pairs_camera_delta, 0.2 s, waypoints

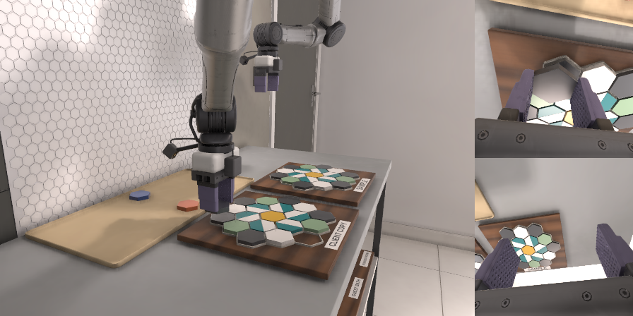R 100 -238 1172, 0 97 23, 47 -21 86, 94. L -41 84 694, 0 97 24, 49 -21 85, 47. Base. Camera 309, 0 -97 -23

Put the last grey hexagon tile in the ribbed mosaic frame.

R: position x=+0 y=+0 z=+0 | L: position x=+48 y=+5 z=-21 rotation rx=+0.1 ry=-0.5 rz=-0.1 grip=-10 | base forward=+0 left=+0 turn_left=+0.0
